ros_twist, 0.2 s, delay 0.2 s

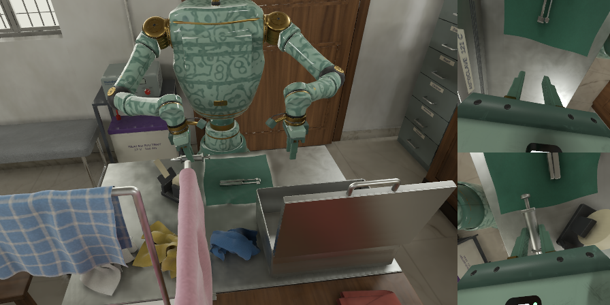R 463 -112 85, -2 21 -98, 100 7 0, 22. L 512 242 124, 1 0 -100, -100 -6 -1, 36. Base. Camera 1381 25 769, -81 0 -59, 3 100 -3

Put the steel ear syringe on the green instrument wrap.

right_twist: {linear: {x: 0.014, y: 0.160, z: -0.027}, angular: {x: 0.00, y: 0.00, z: 0.00}}
right_gripper: {position: 0.013}
left_twist: {linear: {x: 0.000, y: 0.000, z: 0.000}, angular: {x: 0.00, y: 0.00, z: 0.00}}
left_gripper: {position: 0.036}
cmd_vel: {linear: {x: 0.000, y: 0.000}, angular: {z: 0.00}}
